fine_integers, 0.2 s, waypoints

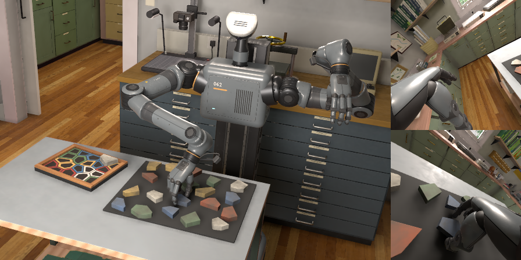R 549 -69 32, 2 -1 -100, 89 -45 2, 33, tips 17 13 124, 27 80 125, 6 44 74, -13 40 66. L 371 401 384, 0 0 -100, -96 -29 0, 96, tips 17 13 122, 29 -106 123, 6 -107 125, -18 -107 121. Base. Camera 1947 373 990, -87 -25 -42, -30 95 6
54875,-6913,3153,26652,16332,170,3265,1716,1285,12361,2656,8009,12524,560,4392,7449,-1312,4029,6630,37059,40118,38387,25233,-18700,4,9600,1686,1266,12195,2906,-10598,12349,560,-10691,12459,-1799,-10701,12100,0,0,0

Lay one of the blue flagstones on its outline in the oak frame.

54887,-6901,2840,26661,16330,187,3213,1716,1385,12361,2656,7809,12524,560,4351,7407,-1331,4027,6641,37041,40115,38396,25235,-18702,5,9600,1684,1263,12196,2906,-10598,12349,560,-10690,12459,-1799,-10702,12099,-2,0,-2
